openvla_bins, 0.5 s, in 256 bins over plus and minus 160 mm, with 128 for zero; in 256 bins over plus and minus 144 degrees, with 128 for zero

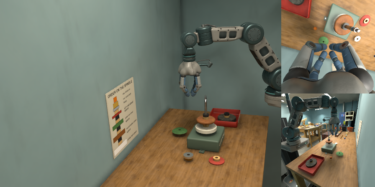R 243 -6 1473, 8 94 32, -75 27 -61, 17, tips 0 -18 157, 18 0 158, 0 18 158, -17 0 157. Base. Camera 724, -8 -94 -32

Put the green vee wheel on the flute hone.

98 145 137 131 157 138 197 128 86 128 171 128 128 128 171 129 85 128 128 128 128 128
